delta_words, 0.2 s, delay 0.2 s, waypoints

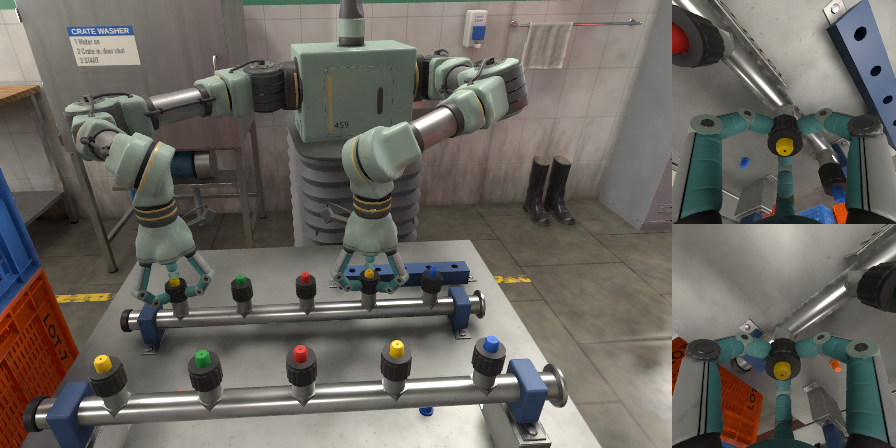R -277 457 574, 0 100 0, 41 0 -91, 29, tips 0 -24 131, 20 10 131, -20 10 132. L 51 457 592, -1 100 0, 11 0 99, 29, tips 0 24 131, 19 -10 131, -20 -9 131. Base. Camera 549, -1 49 87, 100 1 0

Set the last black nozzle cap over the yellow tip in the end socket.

R down 1 away 1 tipaway 0 open 2t500498500i502501500m498501500 L down 1 tipaway 0 open 2t500502500i502500500m498499500 B500500500
